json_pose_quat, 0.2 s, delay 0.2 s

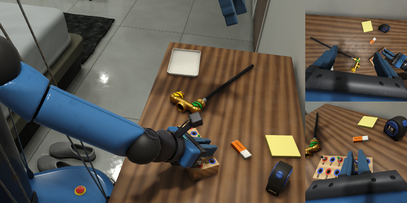R 564 -1 822, 60 61 -52, 72 -70 0, 14. L 584 261 1060, 42 -21 -88, -22 -97 13, 94. Camera 551 -576 1437, -17 75 -64, 97 23 1
{"right": {"position": [0.564, -0.001, 0.822], "rotation": [0.190, -0.803, -0.339, -0.452], "gripper": 0.014}, "left": {"position": [0.584, 0.261, 1.060], "rotation": [0.087, 0.966, -0.092, 0.227], "gripper": 0.094}}

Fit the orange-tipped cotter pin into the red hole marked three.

{"right": {"gripper": 0.000}, "left": {"position": [0.585, 0.261, 1.060]}}
